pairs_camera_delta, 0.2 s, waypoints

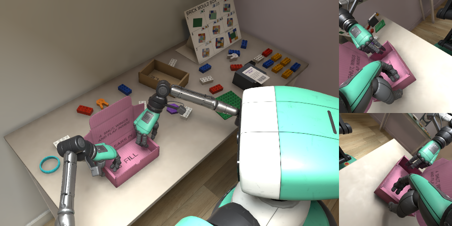R -80 106 1109, -1 64 77, -64 58 -50, 28, tips 15 25 124, 24 68 125, 6 68 125, -10 40 65, -22 39 58. L -218 204 1014, -10 72 69, -75 40 -53, 28, tips 15 -25 124, 24 -68 125, 6 -68 125, -10 -40 65, -21 -39 58. Base. Camera 945, 5 -69 -73

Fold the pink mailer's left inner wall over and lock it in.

R: position x=+3 y=-18 z=-16 rotation rx=+4.4 ry=+5.0 rz=-0.3 grip=+4 thumb thumb_x=+0 thumb_y=-4 thumb_z=+0 index index_x=+0 index_y=+4 index_z=+0 middle middle_x=+0 middle_y=+3 middle_z=+0 ring ring_x=+0 ring_y=-1 ring_z=+1 little little_x=+0 little_y=+0 little_z=+1 | L: position x=+1 y=-19 z=-23 rotation rx=-3.8 ry=-4.5 rz=+1.9 grip=+3 thumb thumb_x=+0 thumb_y=+3 thumb_z=+0 index index_x=+0 index_y=-2 index_z=+0 middle middle_x=+0 middle_y=-3 middle_z=+0 ring ring_x=+0 ring_y=+0 ring_z=+1 little little_x=+1 little_y=+0 little_z=+1 | base forward=+0 left=+0 turn_left=+0.0
